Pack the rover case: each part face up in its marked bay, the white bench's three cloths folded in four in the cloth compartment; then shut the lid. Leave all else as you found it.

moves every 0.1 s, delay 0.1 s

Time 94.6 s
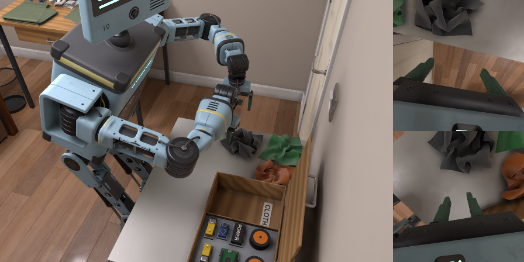C543 R522748503500600500586500449038e486699435 L537751550500600500404500529110e510694623

R505514532
R504519523
R502521516
R501517510
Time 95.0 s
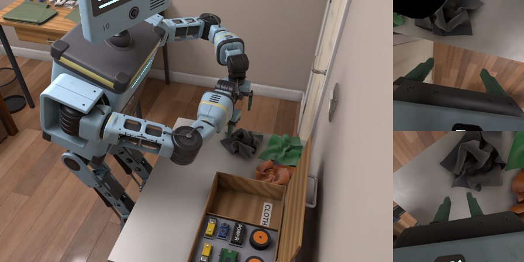C543 R524756514499600499585500448038e487702447 L537751550500600500404500529110e510694623

R501510506
R501505503
hold
hold
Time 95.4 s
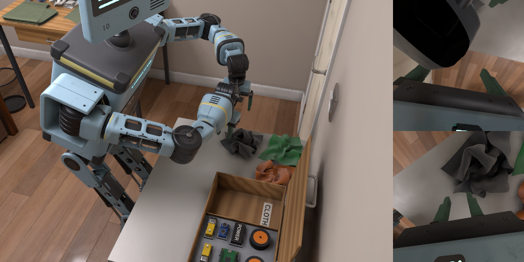C543 R524759516500600500585500448038e487703449 L537751550500600500404500529110e510694623

hold
R500503500
R500507500
R499511500
R499514500
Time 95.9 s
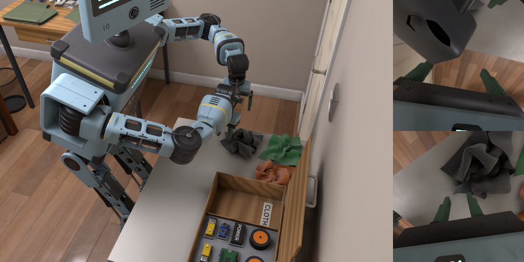C543 R524762516500600500585500448038e486705449 L537751550500600500404500529110e510694623

R500517500
R500517500
R499517500e498504501
R499516500
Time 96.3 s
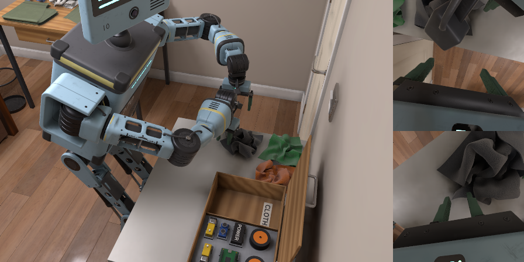C543 R524769516500600500585500448038e485708450 L537751550500600500404500529110e510694623

R500511500
R500507499
R500503500
R500502500
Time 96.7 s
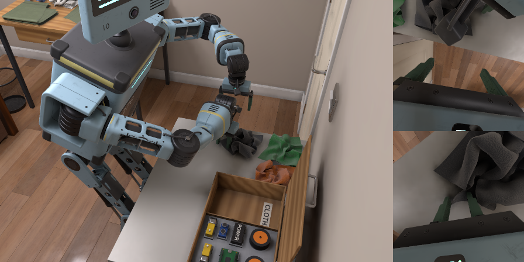C543 R524773516500600500585500448038e485709450 L537751550500600500404500529110e510694623

hold
hold
R500502500500500500495
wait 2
R499502500501500501500
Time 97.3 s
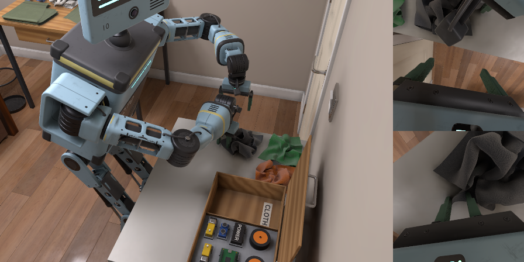C543 R524773516501600499585499448033e485709450 L537751550500600500404500529110e510694623

hold
R499502500500500501497
R499502500500500501496
hold
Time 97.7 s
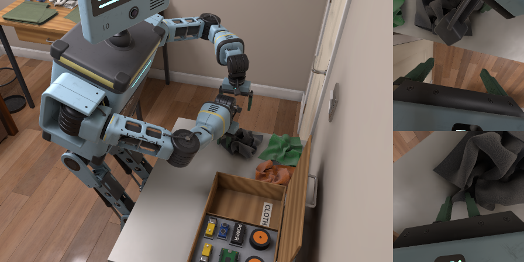C543 R524773516500600500585500448030e485709450 L537751550500600500404500529110e510694623

R500502500501500500496
hold
R499502500
hold
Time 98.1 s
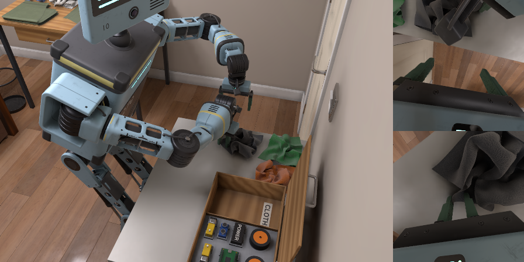C543 R524773516501600500585500448026e484709450 L537751550500600500404500529110e510694623

R499502500500500501492
hold
hold
hold
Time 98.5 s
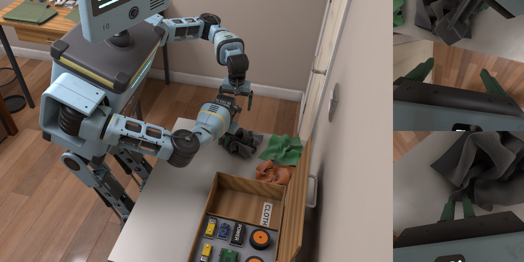C543 R524773516500600500585500448018e485709450 L537751550500600500404500529110e510694623

R500502500500500500495
hold
hold
hold
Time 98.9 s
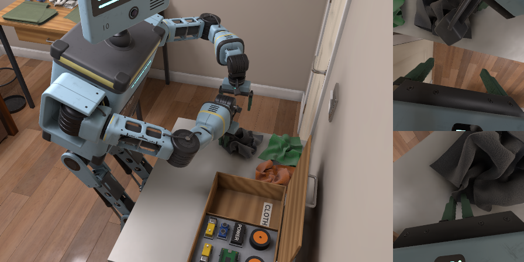C543 R524773516501600500585499448014e485709450 L537751550500600500404500529110e510694623

R499502500500500501495
hold
hold
hold
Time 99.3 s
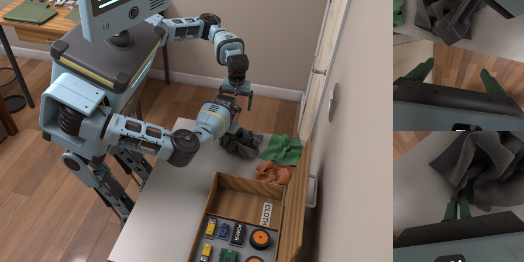C543 R524773516500600500585500448008e485709450 L537751550500600500404500529110e510694623

R499502500501500500497
hold
R500502500500501501504
hold
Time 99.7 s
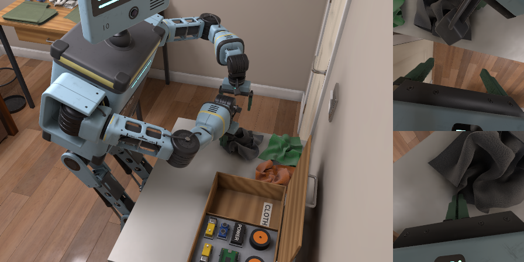C543 R524773516500600500585500447003e485709450 L537751550500600500404500529110e510694623

R500502500500500500495
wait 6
R500503500
hold
hold
R500501500
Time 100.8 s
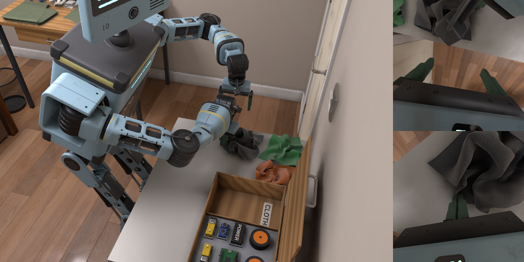C543 R524773516500600500585500447002e484709450 L537751550500600500404500529110e510694623

R499498499
R499494498
R498491496
R494492491500499500500
R491494486500498500500
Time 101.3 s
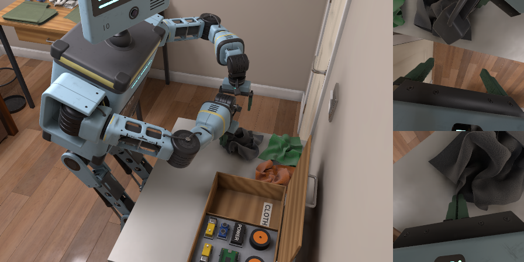C543 R523770515500600500585500448002e485708447 L537751550500600500404500529110e510694623

R490496483500497501500
R489497482500497501500
R488497481500497500500
R488497481500497500500
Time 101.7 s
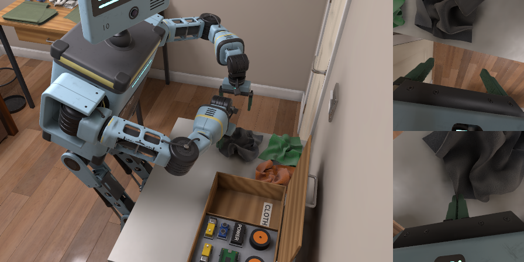C543 R518768507500600500587500451002e483708437 L537751550500600500404500529110e510694623

R489498482500498501500
R490498484500498501500
R493499489
R496499494500499500500
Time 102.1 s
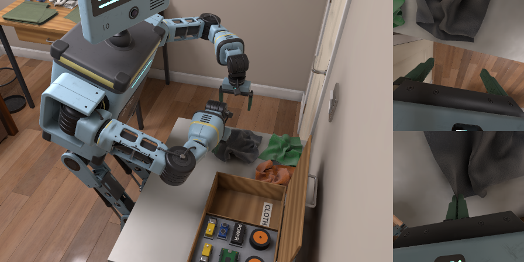C543 R513767500500600500589500454002e481709429 L537751550500600500404500529110e510694623

R498500497
hold
hold
R500500500
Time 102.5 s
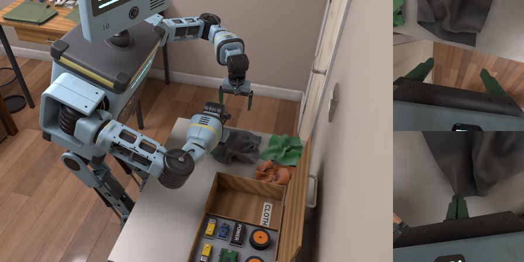C543 R513767499500600500589500455002e480709428 L537751550500600500404500529110e510694623

hold
hold
L499501499500502500460
L497503497500504500460
L494505494500507500460
